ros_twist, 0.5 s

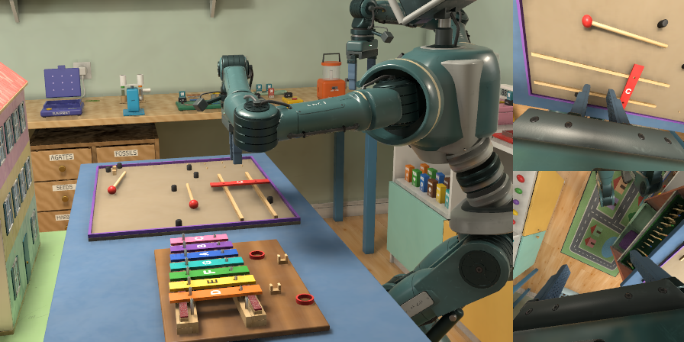R 340 -241 228, 0 0 -100, 0 100 0, 110. L 423 273 112, 0 -1 -100, 70 -71 0, 31. Base. Camera -480 1554 505, 53 -80 -26, -84 -55 -2

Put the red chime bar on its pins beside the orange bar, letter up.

right_twist: {linear: {x: 0.000, y: 0.000, z: 0.000}, angular: {x: 0.00, y: 0.00, z: 0.00}}
right_gripper: {position: 0.110}
left_twist: {linear: {x: 0.085, y: -0.141, z: -0.026}, angular: {x: 0.00, y: 0.00, z: 0.00}}
left_gripper: {position: 0.031}
cmd_vel: {linear: {x: 0.000, y: 0.000}, angular: {z: 0.000}}
